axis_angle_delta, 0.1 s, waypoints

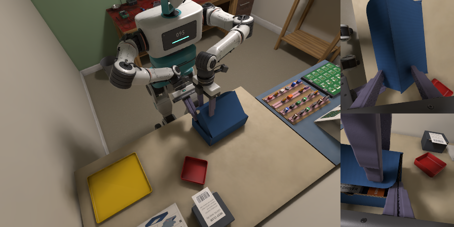R 464 -119 92, 80 0 -60, 0 -100 0, 2. L 484 -77 159, 11 1 -99, 99 1 11, 69. Base. Camera 868 -418 824, -55 22 -80, 50 86 -10

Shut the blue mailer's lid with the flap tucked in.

right position: 0.0 -0.2 -1.1; rotation: -0.03 1.00 0.04 1.4; gripper: 0.0
left position: 1.7 0.0 -0.7; rotation: -0.08 1.00 -0.03 2.0; gripper: 5.1
base: 0.0 0.0 0.0
